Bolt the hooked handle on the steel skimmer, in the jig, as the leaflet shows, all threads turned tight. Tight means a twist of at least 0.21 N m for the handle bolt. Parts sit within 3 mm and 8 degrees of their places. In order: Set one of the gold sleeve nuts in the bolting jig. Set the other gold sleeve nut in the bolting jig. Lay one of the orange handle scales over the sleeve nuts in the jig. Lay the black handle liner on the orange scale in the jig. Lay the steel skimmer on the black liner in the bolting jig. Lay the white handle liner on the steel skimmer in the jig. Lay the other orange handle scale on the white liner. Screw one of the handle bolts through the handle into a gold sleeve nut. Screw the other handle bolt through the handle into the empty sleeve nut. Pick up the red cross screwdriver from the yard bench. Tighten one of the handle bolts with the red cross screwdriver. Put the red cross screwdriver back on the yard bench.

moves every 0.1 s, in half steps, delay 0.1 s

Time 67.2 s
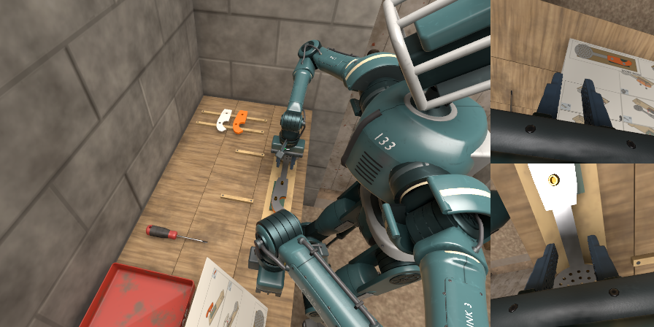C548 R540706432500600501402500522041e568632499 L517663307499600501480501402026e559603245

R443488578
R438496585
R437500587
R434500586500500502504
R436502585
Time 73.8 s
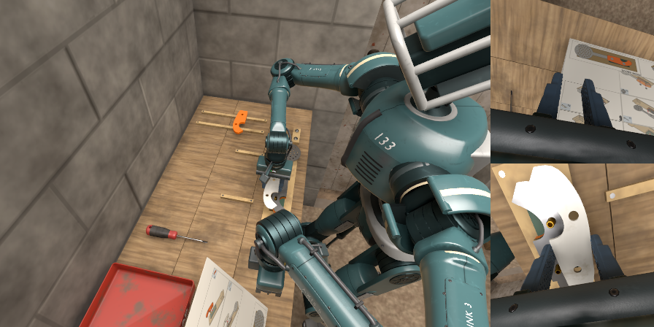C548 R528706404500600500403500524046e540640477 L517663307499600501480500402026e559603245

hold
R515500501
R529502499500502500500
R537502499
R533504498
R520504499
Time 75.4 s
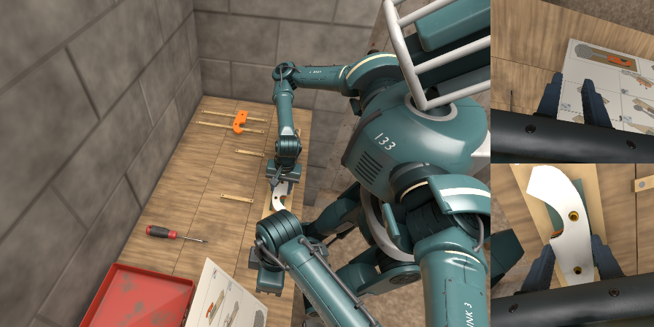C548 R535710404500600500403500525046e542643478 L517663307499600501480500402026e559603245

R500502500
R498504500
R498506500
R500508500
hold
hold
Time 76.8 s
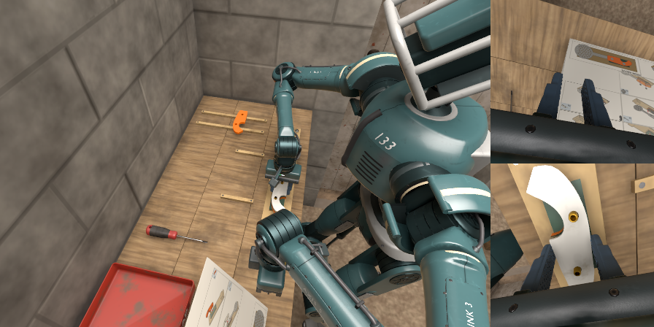C548 R535711404499600500403500524046e542643478 L517663307499600501480500402026e559603245

R503502505
R497502505
R494502501
R497504497
R502504493
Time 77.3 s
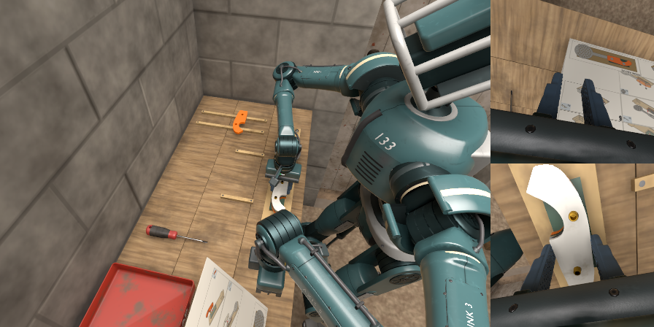C548 R535711404500600500403500524046e542643478 L517663307499600501480500402026e559603245

R502504493
R501504498
R500504500
R499506502
hold
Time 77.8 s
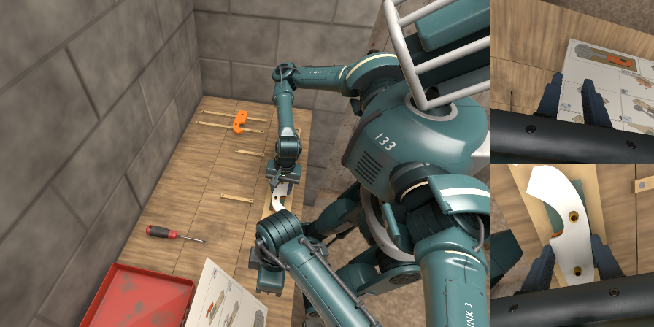C548 R535711404499600500403499524046e542643478 L517663307499600501480500402026e559603245

hold
R500506500
R500502500
R500500498
R499500494
R499502494
R500502498
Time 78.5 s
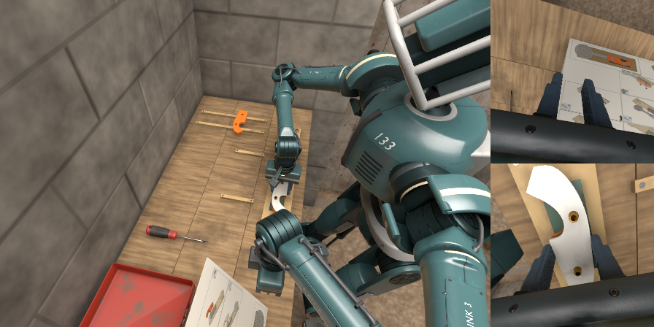C548 R535711403500600500403500525046e542643477 L517663307499600501480500402026e559603245

R501502504
R502502508
R499502506
R496502501
R493502498
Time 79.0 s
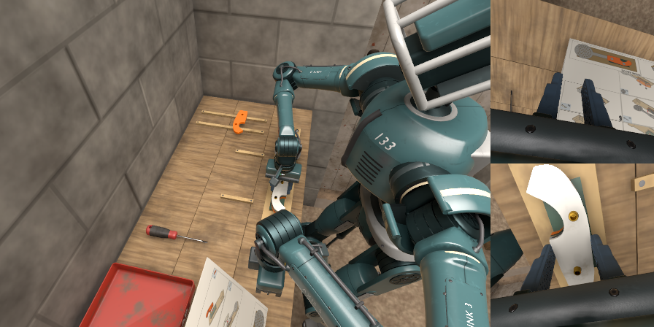C548 R535711404500600500403500524046e542643478 L517663307499600501480500402026e559603245

R497502497
R503502497
R509502496500500500500
R508504498
R500504500
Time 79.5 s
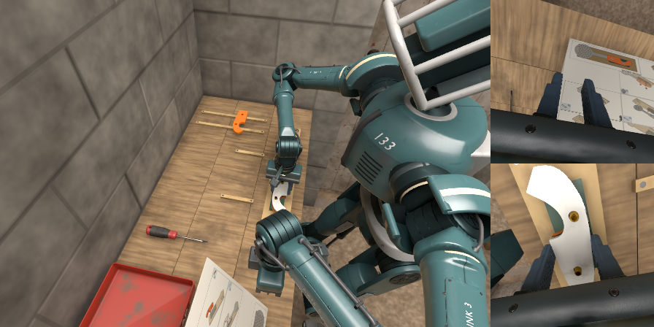C548 R535711404499600500403499524046e542644478 L517663307499600501480500402026e559603245

R498504500
R498506500
hold
hold
R500504500
R500500500
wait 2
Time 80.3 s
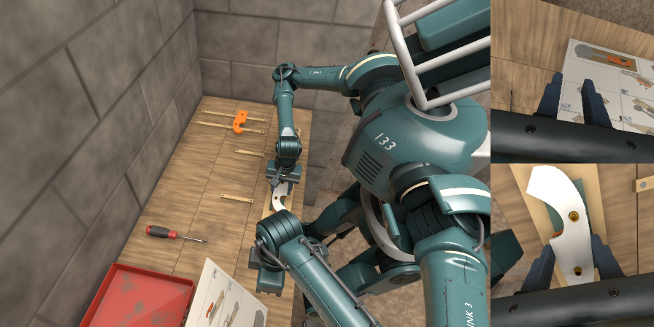C548 R535711404500600500403500524046e542644478 L517663307499600501480500402026e559603245

hold
hold
R500502500
R500504500
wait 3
R500506500
hold
R500504500
R498504500
R499504502
R500504502
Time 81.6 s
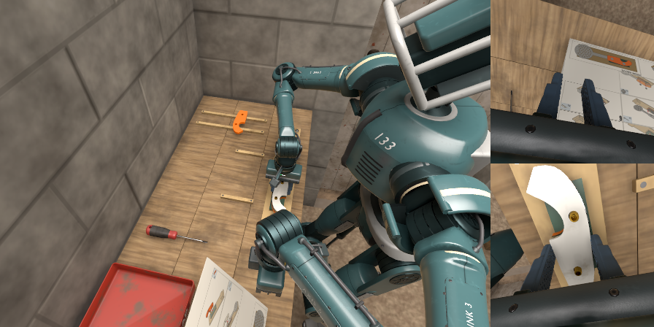C548 R535711404500600500403500524046e542644478 L517663307499600501480500402026e559603245

R502504501
hold
R504504499
hold
R503506497
R503504495
hold
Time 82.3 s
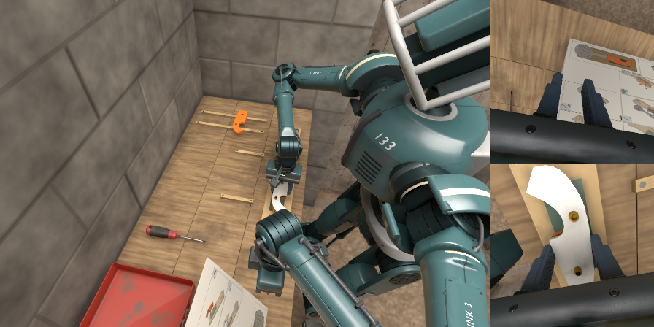C548 R535711404499600501403499524046e542644477 L517663307499600501480500402026e559603245

R501504498
R499504496
hold
R498504499
R498504500
hold
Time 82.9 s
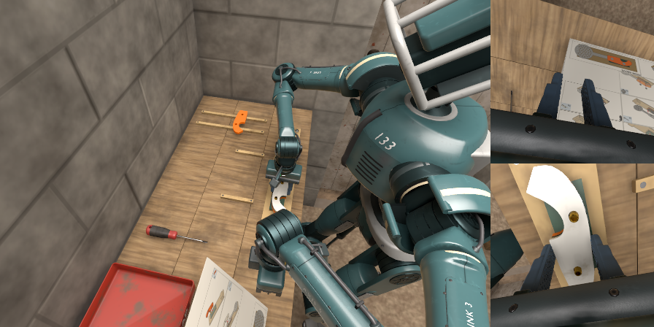C548 R535711403500600500403500524046e542644477 L517663307499600501480500402026e559603245

R497504503
R499504504
hold
R503504505
R505504503
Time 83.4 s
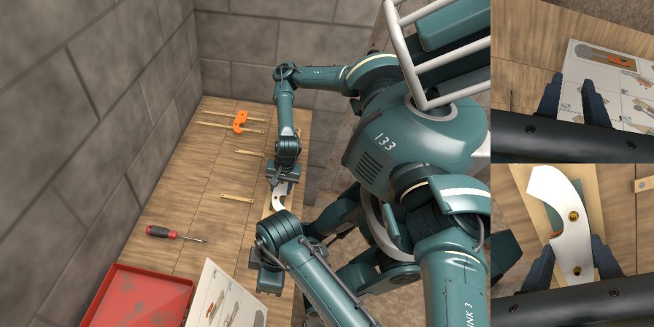C548 R535711404499600500403500524046e543643478 L517663307499600501480500402026e559603245

R507504502
R508506500
R508504498
R509506496
hold
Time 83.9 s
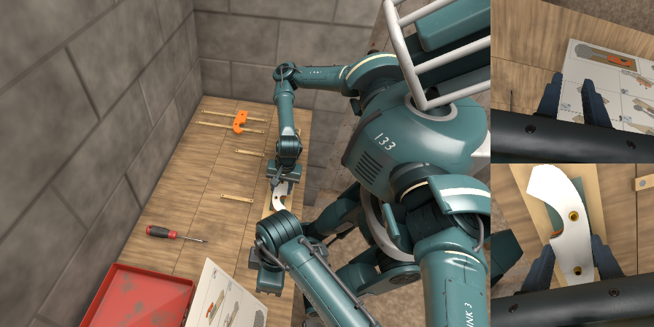C548 R536711404499600500403499524046e542644478 L517663307499600501480500402026e559603245

R509504494
R508504492
hold
R507504494
R503504495
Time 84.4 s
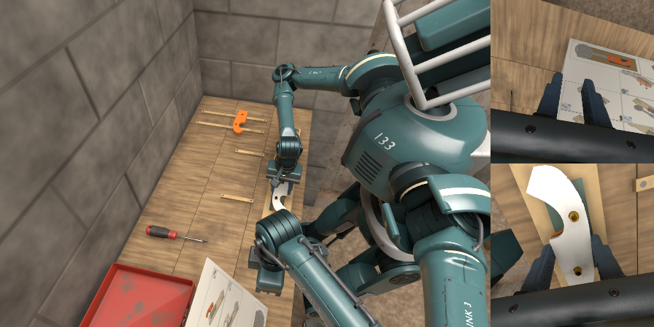C548 R536711404499600501403499524046e542644477 L517663307499600501480500402026e559603245

R501504498498498499500
R500504500
hold
R499504502500498498500
R499504502500500498500
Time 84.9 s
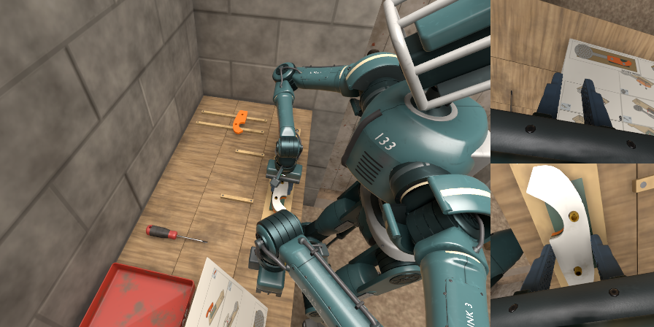C548 R535711404499600500403499523046e542644478 L517663307499600501480500402026e559603245

hold
R500504502
R500504502500502500500
R498504500
R496506501
hold
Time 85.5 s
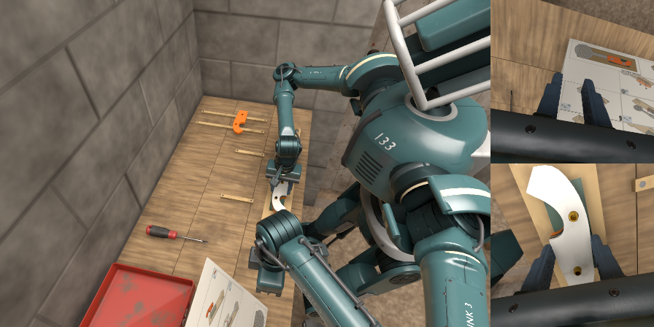C548 R535711404499600500403500524046e543644478 L517663307499600501480500402026e559603245

R494504501
R492504502
R493504504
R493504504
R493504506
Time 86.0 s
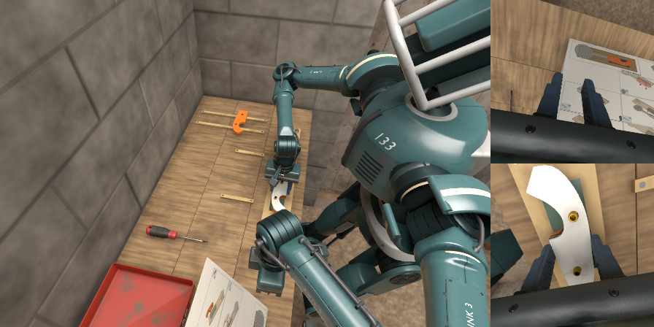C548 R535711404501600499403501524046e543643478 L517663307499600501480500402026e559603245

R494504508
R494504510
hold
R496504509502502501500
R497504505502500500500
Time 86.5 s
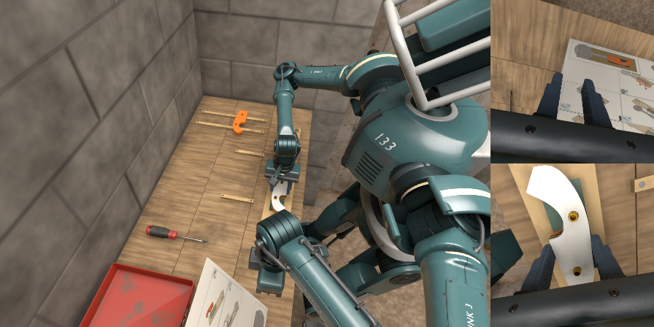C548 R535711404501600499403501524046e543643479 L517663307499600501480501402026e559603245

R499506504
R499504502502500500500
R500502500500500500500
R500498498
R499500502500498500500
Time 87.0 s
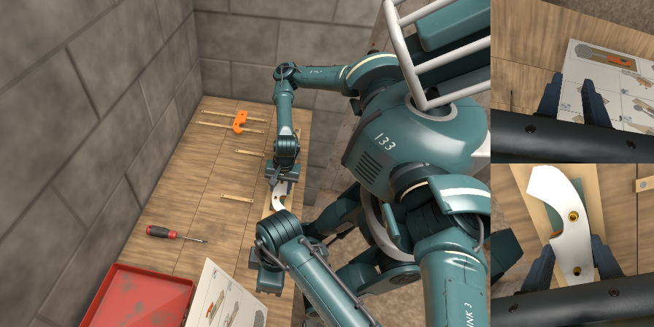C548 R535711404501600499403502524046e543643478 L517663307499600501480500402026e559603245

R499502502
R499504502
hold
R500506500
R500506500500502500500
R500506500500504500500
R500504500
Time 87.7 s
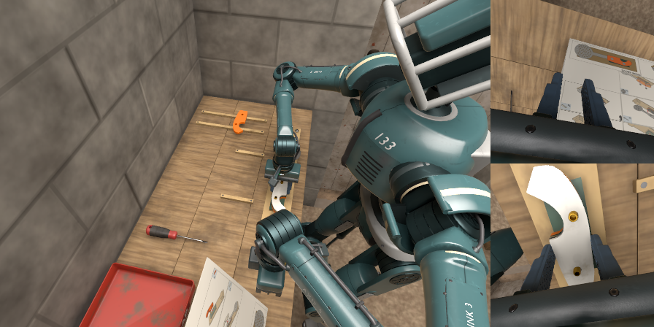C548 R535711404502600499403502523046e543643478 L517663307499600501480500402026e559603245

R502504500
R502504500500502502500
R503504497
hold
R505504495
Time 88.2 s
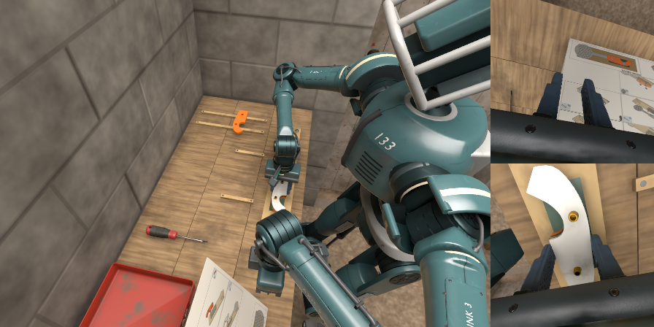C548 R535711404501600500403501525046e543644478 L517663307499600501480500402026e559603245

R503504495
hold
R501504496
R501504496498504500500
hold
R499504496498502500500
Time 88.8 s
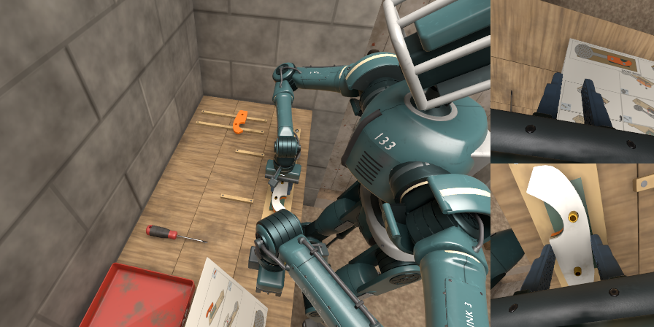C548 R535711404501600500403501526046e542644478 L517663307499600501480500402026e559603245

R499504496498500500500
hold
R499504494498498500500
R497504497498496500500
R497504497498496500500
R499502496500500500500
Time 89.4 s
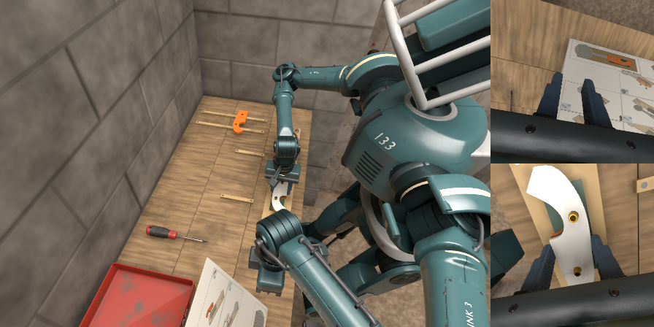C548 R535711404502600499403502524046e542644478 L517663307499600501480500402026e559603245

R500502498500506500500
R500504498
R500504500498502500500
R500504498
R501504498
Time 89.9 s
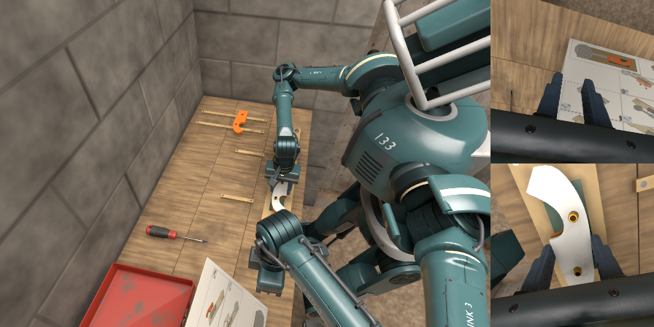C548 R535711404502600499403502525046e543644478 L517663307499600501480500402026e559603245

R502504500500496502500
R501504498500494500500
R501504498500498500500
R501504498498506500500
hold
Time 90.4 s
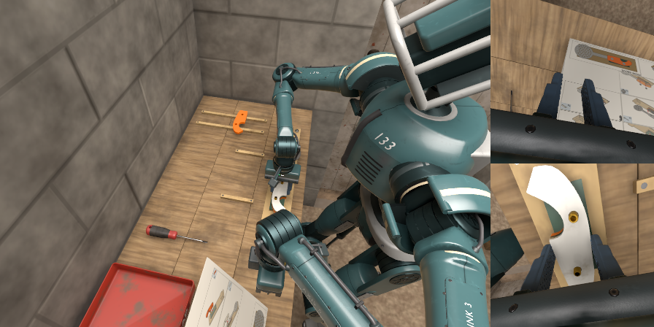C548 R535711404502600500403502525046e542644478 L517663307499600501480500402026e559603245

R501504498498502500500
R501504496500498500500
R500504498
R498504499498496500500
R500504498498496500500
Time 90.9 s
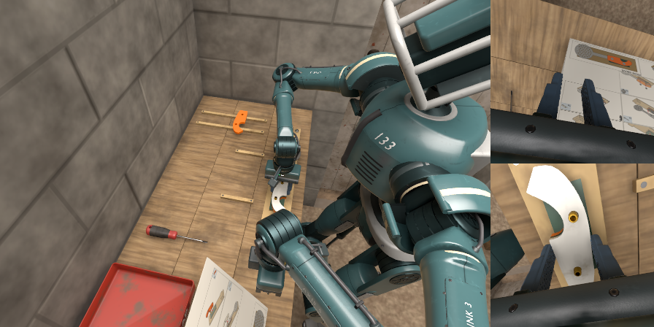C548 R535711404502600499403502524046e542644478 L517663307499600501480500402026e559603245

R500504500498500500500
R498504500500504500500
R499504502500506500500
R500502502
R502504501500500502500
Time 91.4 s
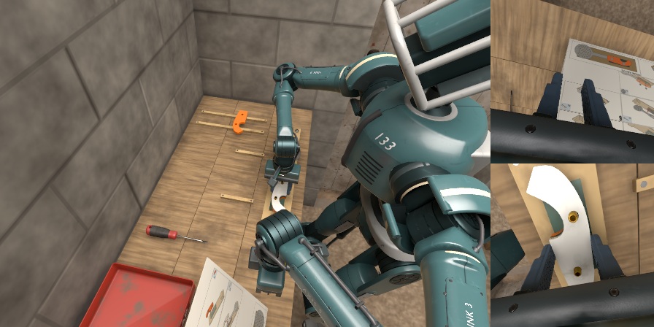C548 R535711404502600499403502526046e543644478 L517663307499600501480500402026e559603245

hold
hold
R502504501500496500500
R506504501500494500500
R506504499500498500500
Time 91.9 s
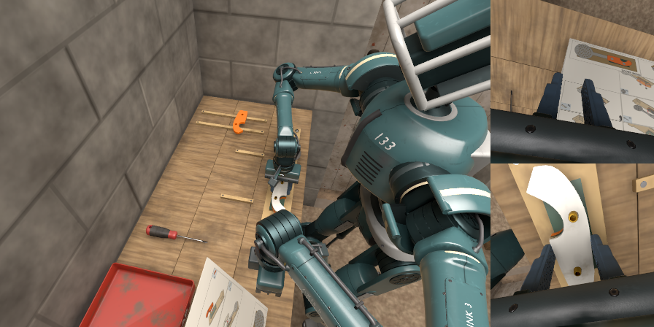C548 R535711404501600499403501524046e543644478 L517663307499600501480500402026e559603245

R503506497500504500500
R503504497500506500500
R503504495498502500500
R502504493498496500500
R501504494
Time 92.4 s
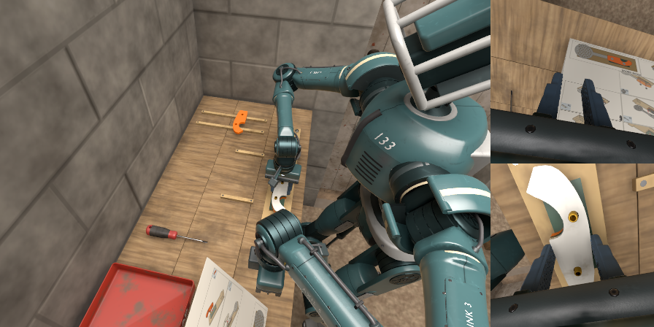C548 R535711404501600500403501525046e543644478 L517663307499600501480500402026e559603245

R499504496498494499500
R499504494498498499500
R499504494498502500500
R497504497500506500500
R498502499498506500500
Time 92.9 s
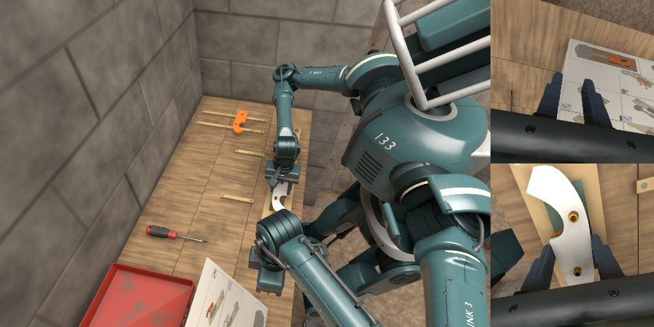C548 R535711403502600500403502525046e542644477 L517663307499600501480500402026e559603245

R496502499
R496504499
R496504501
R499504502
hold
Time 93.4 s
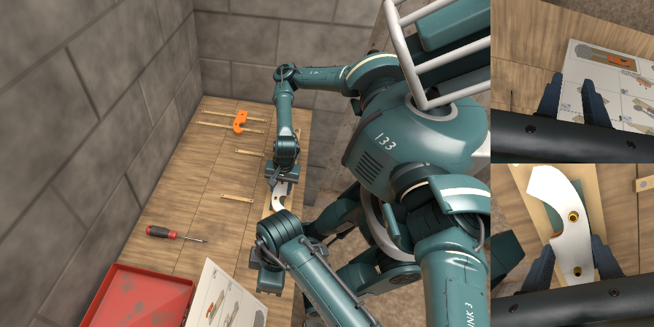C548 R535711404502600499403502526046e543644478 L517663307499600501480500402026e559603245

R497504505
R499504504
R501504504
R503504503502496501500
R503504503502494501500
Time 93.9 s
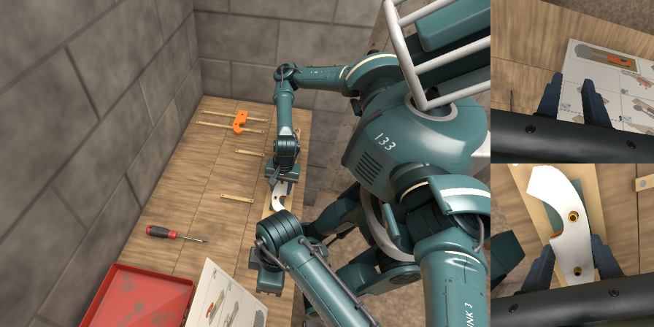C548 R535711404502600499403502525046e543644478 L517663307499600501480500402026e559603245

R505504503
R506504499500502500500
R505506497500506500500
hold
R505504495500498498500
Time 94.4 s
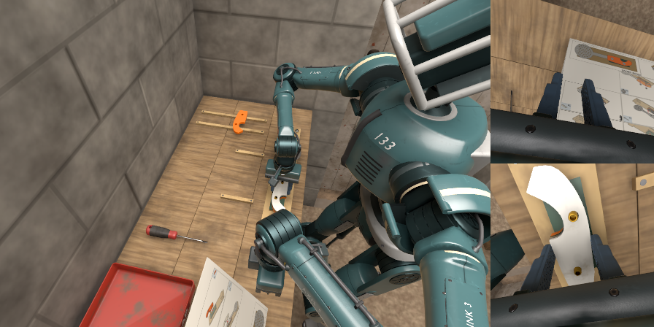C548 R535711404501600500404501526046e543644478 L517663307499600501480500402026e559603245

R506504492500494498500
R504504493
R502504493498498500500
R501504494498502499500
R501504496498504499500
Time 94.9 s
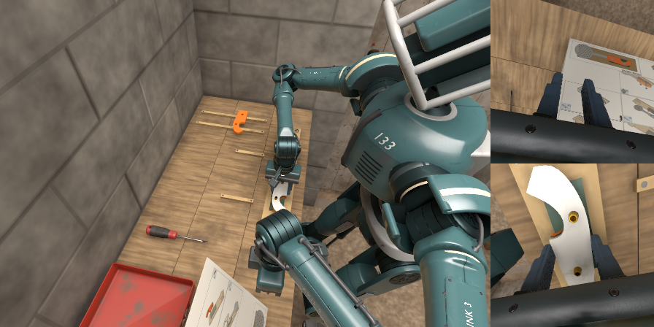C548 R535711404502600500403501525046e542644477 L517663307499600501480500402026e559603245

R500504498498504500500
R500504500498502500500
R499504502498500500500
R499502502498496500500
R499504502
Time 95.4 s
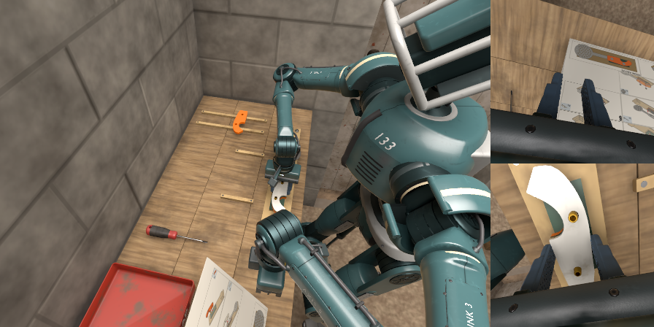C548 R535711404502600499403502525046e543644478 L517663307499600501480500402026e559603245

hold
hold
R497504503500496502500
R499504502500492502500
hold
R501504504500500500500
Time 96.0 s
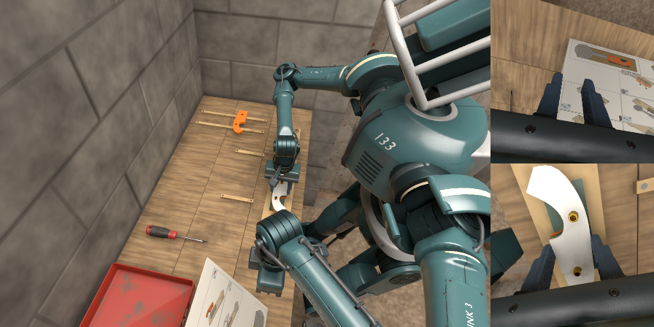C548 R535711404502600499402502522046e543644478 L517663307499600501480500402026e559603245

R499504502
R500504502
R500504502502502501500
R500504500500504502500
hold
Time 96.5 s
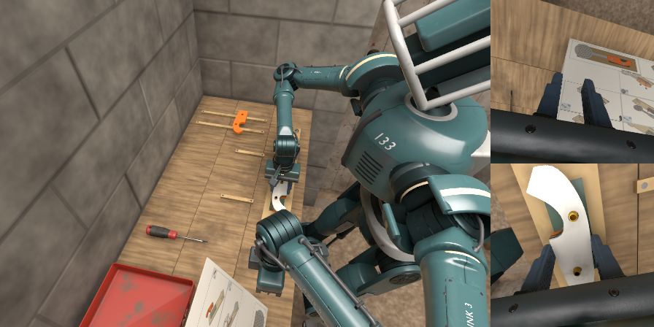C548 R535711404502600499403502523046e543644478 L517663307499600501480500402026e559603245

R502506500500498500500
R500504500500494500500
R500504500500494500500
R502504500500498500500
R503504497500502500500
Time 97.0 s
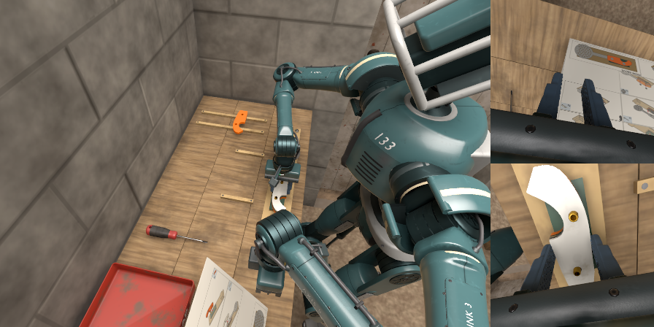C548 R535711404502600499402502522046e543644478 L517663307499600501480500402026e559603245

hold
hold
hold
R500500500500500500500
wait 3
R500500500500500500514
hold
hold
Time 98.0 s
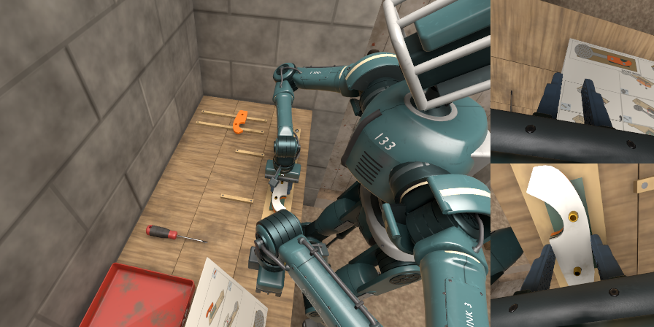C548 R535711404502600500403502523051e543644478 L517663307499600501480500402026e559603245

hold
hold
hold
R499480502
R497462513
R486466546
